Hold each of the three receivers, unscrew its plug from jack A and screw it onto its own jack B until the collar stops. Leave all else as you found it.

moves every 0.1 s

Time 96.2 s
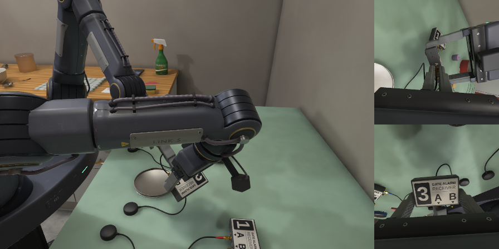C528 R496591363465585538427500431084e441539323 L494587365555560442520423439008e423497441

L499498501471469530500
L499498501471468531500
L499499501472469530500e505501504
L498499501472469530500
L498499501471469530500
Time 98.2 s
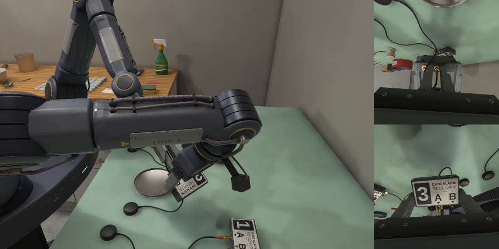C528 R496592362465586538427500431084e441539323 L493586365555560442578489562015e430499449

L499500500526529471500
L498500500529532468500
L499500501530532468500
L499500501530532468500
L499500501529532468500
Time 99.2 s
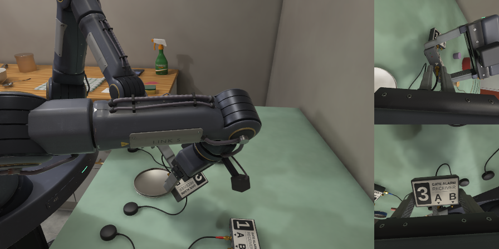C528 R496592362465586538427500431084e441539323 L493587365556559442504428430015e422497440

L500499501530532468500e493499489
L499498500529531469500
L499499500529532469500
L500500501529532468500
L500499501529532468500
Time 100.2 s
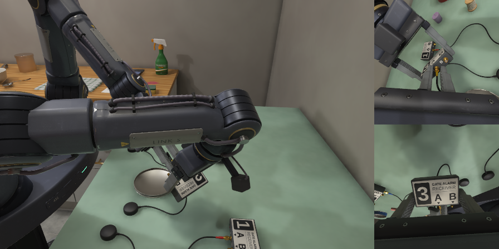C528 R496592362465586538427500431084e441539323 L493587365555560441427568501015e411498426

L499499501529532469500
L499499500529532468500
L500499501529531468500
L499499500529531469500
L499499501523524476500
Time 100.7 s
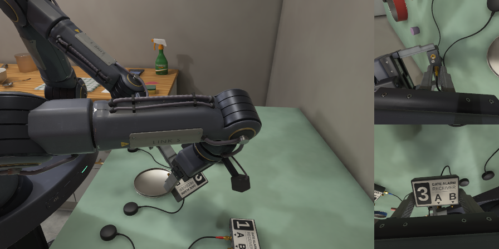C528 R496592362465586538427500431084e441539323 L493587365555560442493573568015e402502413

L499499501511513487500
hold
hold
hold
L499500501500499500485
hold
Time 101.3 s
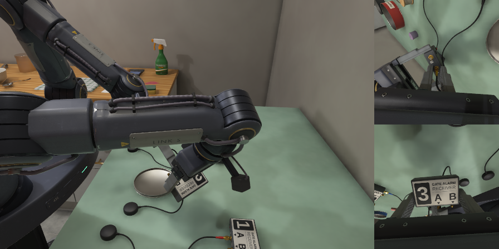C528 R496592362465586538427500431084e441539323 L493587365555560442502569572015e400503411

hold
hold
hold
hold
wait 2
L500499501488487513500
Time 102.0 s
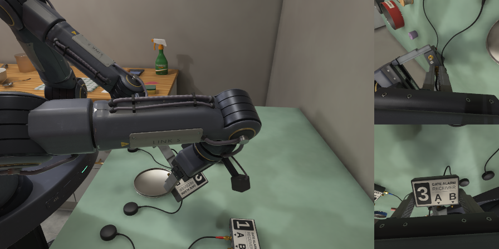C528 R496592362465586538427500431084e441539323 L493587365556560442501569572008e400503410

L499499501475474526500e516490521
L500499502470468532500
L499499502471468532500e519491525
L499498501471468532500
L499499501470467532500
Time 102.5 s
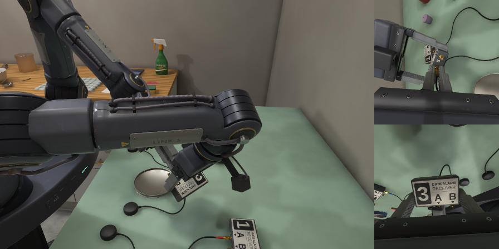C528 R496592362465585538427500431084e441539323 L493587365555560442435574515008e408498423

L499498501470467532500
L499498502470467532500
L499498502470468531500
L499499501470468531500
L499499501471469531500
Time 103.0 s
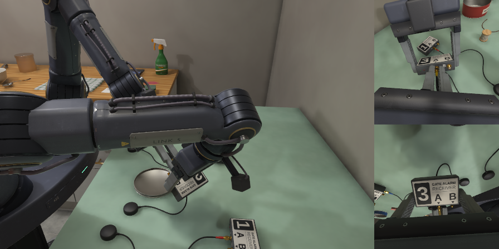C528 R496591363465585538427501431084e441539323 L493587365555560442422513439008e416497434

L499498501470468531500
L500498502471468531500
L499498502471468531500
L499499502471468531500
L499499502470467531500
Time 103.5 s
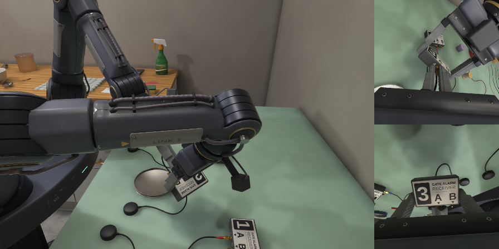C528 R496591363465585538427501431084e441539323 L493586365555560442474446420008e421497439

L499499502470468531500
L499498502471468531500
L499499502470467532500
L499499502470467532500
L499499502471468531500
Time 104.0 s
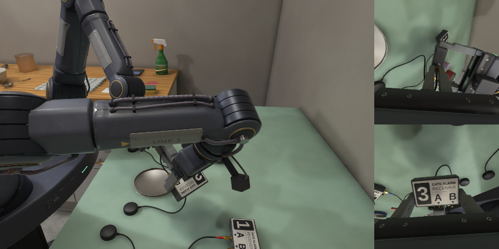C528 R496592363465585538427500431084e441539323 L493586365555560442559423477008e425497443

L499499502471468532500
L499499502472469531500
L499499502471468531500e507502506
L499499501470467531500
L498499501473469529500
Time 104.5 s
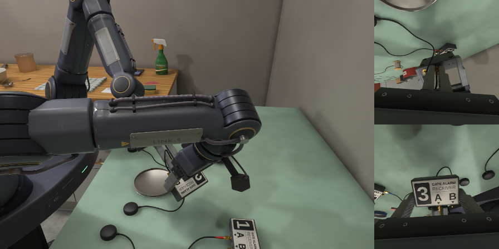C528 R496592363464585538427500431084e441539323 L493586365555560442583470547008e429499448

L498499502483481518500
L498499502494493507500
hold
hold
L499499501501501499510
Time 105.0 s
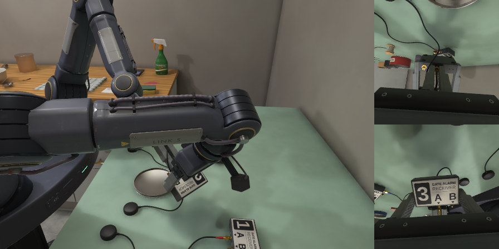C528 R496592363464585538427500431084e441539323 L493586365555560442572500569008e430499449

L499499501501501499507
hold
hold
hold
hold
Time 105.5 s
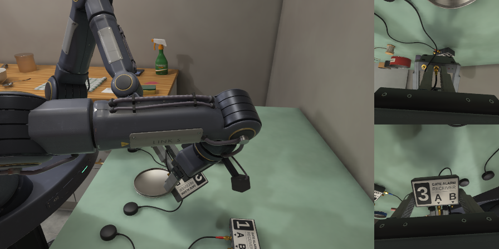C528 R496592362465586538427500431084e441539323 L493586365555560442573500569015e430499449

L499500501502503497500
L499500501512514486500
L499500501523525475500
L499499500529531469500
L499499500530532468500
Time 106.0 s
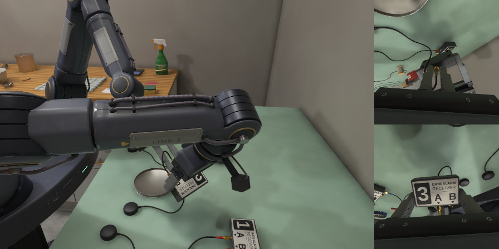C528 R496592362465586538427500431084e441539323 L493586365555560442583452530015e427498447

L499499500530533468500
L500499500529532468500
L500499500529532468500
L499500500530532468500
L499500501529531469500
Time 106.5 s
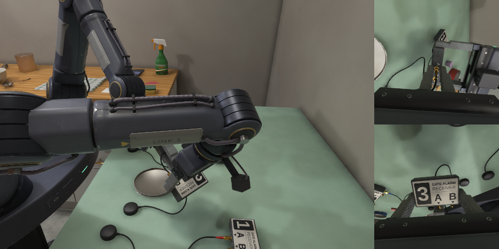C528 R496592362465586538427500431084e441539323 L493586365556560442536420452015e423497442

L499500501529532469500
L499499501529532469500
L499499500529532468500
L499499500529532468500
L499500501529532468500
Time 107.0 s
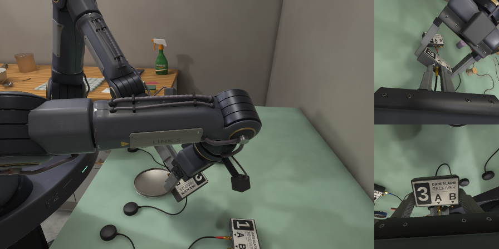C528 R496592362465586538427500431084e441539323 L493586365555559442455462419015e420497438

L500500501529531469500
L499500500530532468500
L499499500530532468500e489501485
L499499501530532468500
L499499501529532468500
